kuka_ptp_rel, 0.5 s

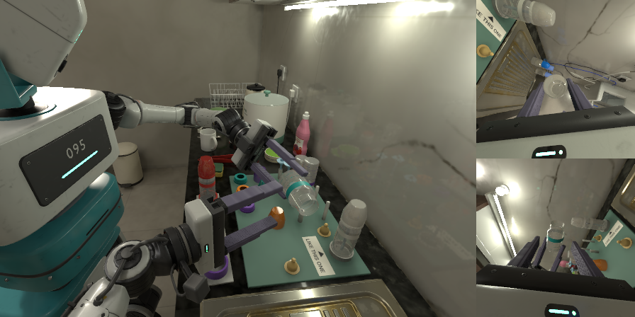R joints 62 47 -76 129 -11 -40 -10, 528 0 274, 77 64 0, 0 0 -100, 80. L joints 57 55 -53 118 -119 31 132, 574 83 274, 68 -69 -24, 46 15 88, 55. Torso joints 385. Base. Camera 498 -359 589, -9 86 -51, 99 12 3

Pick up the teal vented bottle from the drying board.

R: PTP_REL {A1 2.17, A2 -7.60, A3 -0.43, A4 -8.82, A5 1.36, A6 1.23, A7 -1.30}
L: GRIP(52.6)
